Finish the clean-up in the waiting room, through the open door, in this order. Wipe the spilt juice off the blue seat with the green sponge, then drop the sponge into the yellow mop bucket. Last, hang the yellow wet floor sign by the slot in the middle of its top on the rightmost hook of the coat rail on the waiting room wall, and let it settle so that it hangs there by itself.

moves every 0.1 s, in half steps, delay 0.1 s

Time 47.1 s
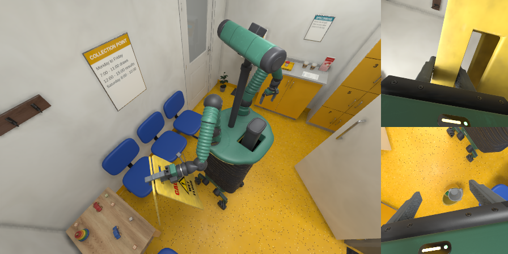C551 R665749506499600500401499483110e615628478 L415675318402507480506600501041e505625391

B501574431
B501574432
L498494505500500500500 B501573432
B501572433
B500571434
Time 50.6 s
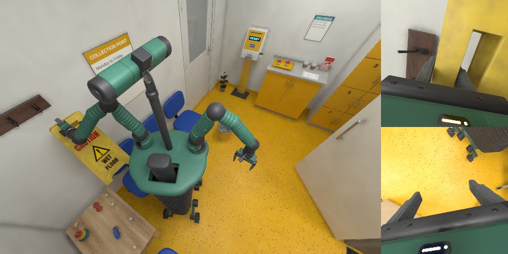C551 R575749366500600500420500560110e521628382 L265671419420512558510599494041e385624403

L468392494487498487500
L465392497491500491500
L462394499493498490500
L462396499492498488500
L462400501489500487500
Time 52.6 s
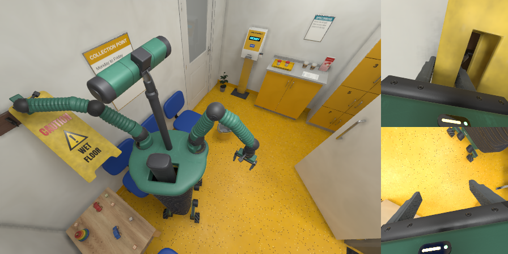C551 R575749366500600500420500560110e521628382 L232641428425540552533591477041e358634405

L499510507
L501504506
hold
hold
L501502506496500493500
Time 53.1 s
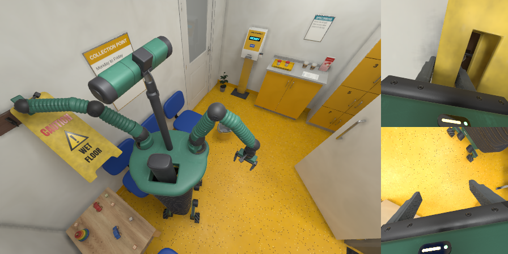C551 R575749365500600500420500560110e521628382 L232642429425541552534591477041e357635405

hold
hold
hold
L500498504500498500512
L501494502
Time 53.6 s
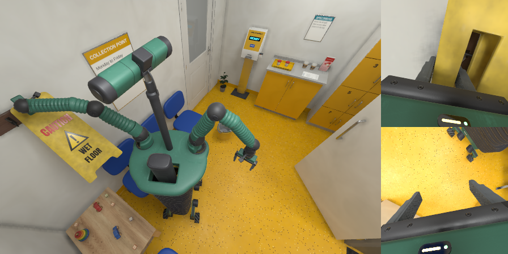C551 R575749365500600500420500560110e521628382 L232642429425541552534591477049e357634405

hold
hold
hold
L502498499
hold
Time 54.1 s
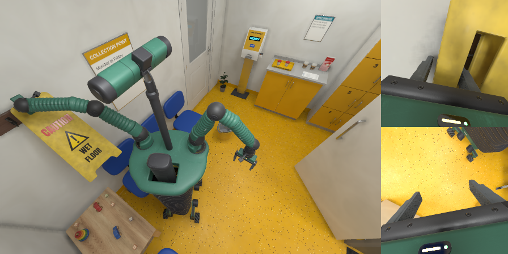C551 R575749366500600500420500560110e521628382 L232642429426542552535591476053e356635405

hold
hold
hold
hold
L503500501
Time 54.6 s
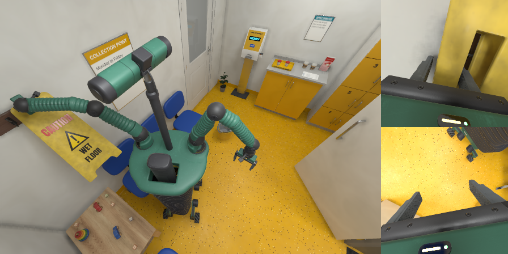C551 R575749366500600500420500560110e521628382 L232642429426543551535590476053e356635405

L503502501
hold
hold
L522484487
L544472472
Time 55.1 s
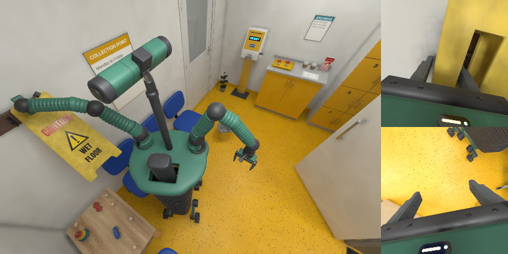C551 R575749366500600500420500560110e521628382 L233642428426543552535590476053e358634405

L563462460
L573460453500500500510
L581466447
L586476444500502500526
L592488441
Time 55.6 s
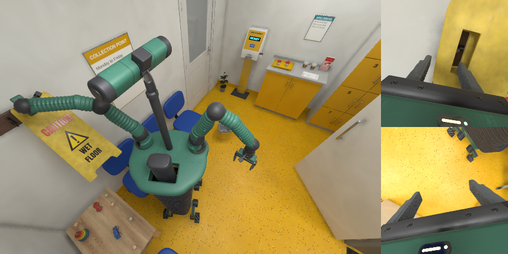C551 R575749366500600500420500560110e521628383 L251634416425542552535591477077e374627403

L588498443
L556502464499500498500
L521500488
hold
hold
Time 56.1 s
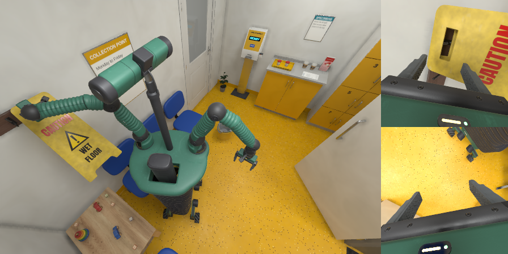C551 R576749365500600500420500560110e521628382 L264634407425542552535591477080e383624402

hold
hold
hold
L498498501
hold
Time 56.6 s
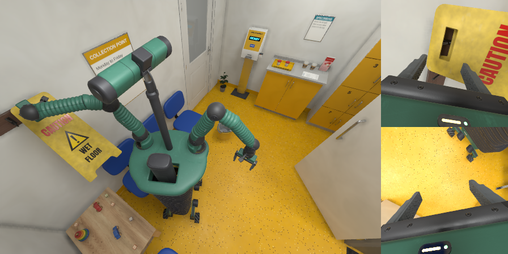C551 R575749366500600500420500560110e521628382 L263634408426542552535591476080e383624402

hold
L499498503
hold
hold
hold
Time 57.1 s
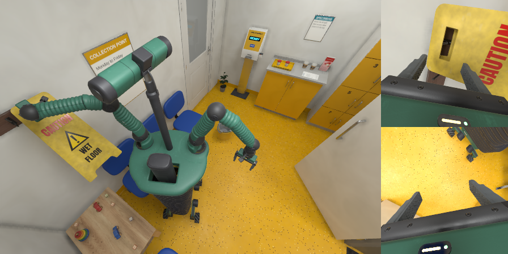C551 R575749366500600500420500560110e521628382 L262634408426542552535591476080e382624402

hold
hold
hold
hold
hold
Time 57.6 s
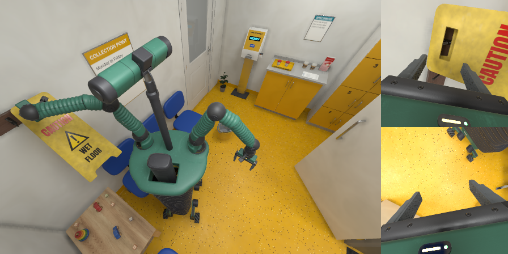C551 R575749366500600500420500560110e521628382 L262634408426542552535591476080e382624402

hold
hold
hold
hold
hold
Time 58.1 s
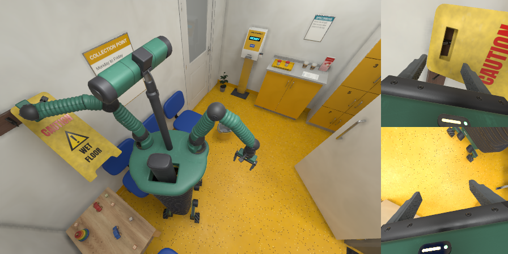C551 R575749366500600500420500560110e521628382 L262634408426542552535591476080e382624402

hold
hold
hold
hold
hold
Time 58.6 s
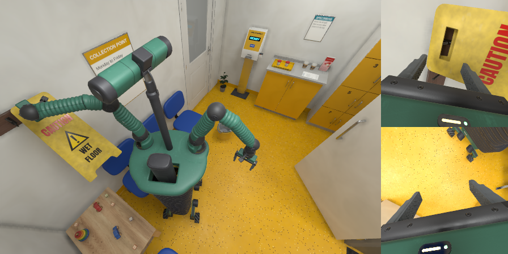C551 R575749366500600500420500560110e521628382 L262634408426542552535591476080e382624402

done
